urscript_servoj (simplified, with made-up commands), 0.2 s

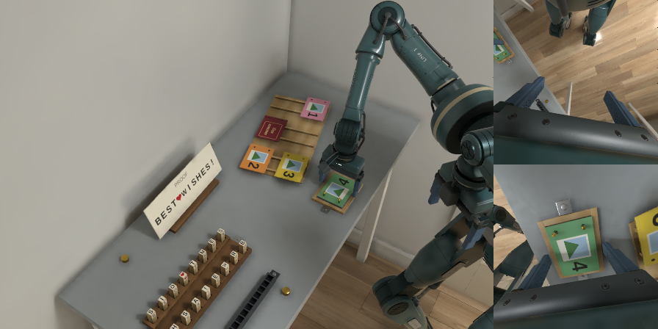R joints -31 125 2 131 -86 46 12, 314 -327 36, 0 0 -100, 61 -79 0, 95. L joints 125 26 -81 114 -51 98 -87, 284 53 319, 0 0 -100, 0 100 0, 110. Torso joints 351. Base. Camera 880 534 1155, -22 -66 -72, -95 32 0
right: servoj([-0.5384, 2.1823, 0.0418, 2.2909, -1.4957, 0.8112, 0.2164])
right: rq_move(34)
left: servoj([2.1845, 0.4601, -1.4161, 1.9865, -0.8887, 1.7082, -1.5213])
left: rq_move(0)
set_torso([0.351])
set_base([0.000, 0.000, 0.0000])

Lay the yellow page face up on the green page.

right: servoj([-0.4190, 2.1754, 0.0124, 2.2888, -1.4072, 0.8713, 0.2337])
left: servoj([2.1838, 0.4594, -1.4168, 1.9851, -0.8894, 1.7085, -1.5222])
set_base([0.000, 0.000, -0.0001])
